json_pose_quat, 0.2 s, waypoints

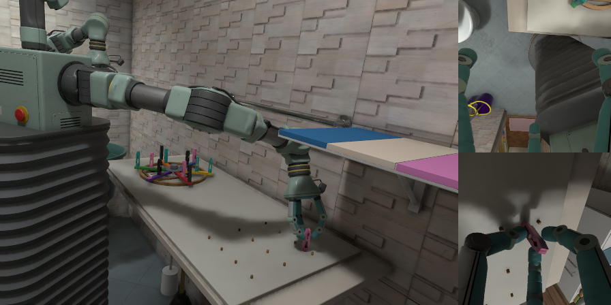R 118 -831 898, -31 -31 -90, -82 -40 42, 22, tips 0 -20 146, 16 9 147, -17 10 146. L 326 53 1166, 0 0 -100, 0 -100 0, 142, tips 0 82 147, 71 -41 147, -71 -41 147. Base. Camera -641 -867 1279, 91 33 -25, 36 -93 10
{"right": {"position": [0.118, -0.831, 0.898], "rotation": [0.217, 0.834, -0.505, -0.053], "gripper": 0.022, "thumb": [0.000, -0.020, 0.146], "index": [0.016, 0.009, 0.147], "middle": [-0.017, 0.010, 0.146]}, "left": {"position": [0.326, 0.053, 1.166], "rotation": [0.001, -1.000, 0.000, 0.001], "gripper": 0.142, "thumb": [0.000, 0.082, 0.147], "index": [0.071, -0.041, 0.147], "middle": [-0.071, -0.041, 0.147]}, "base": [0.000, 0.000, 0.000]}

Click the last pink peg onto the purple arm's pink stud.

{"right": {"position": [0.117, -0.830, 0.900], "gripper": 0.014, "thumb": [0.000, -0.017, 0.146], "index": [0.011, 0.006, 0.147], "middle": [-0.013, 0.008, 0.146]}, "left": {"rotation": [0.000, -1.000, 0.000, 0.001]}}
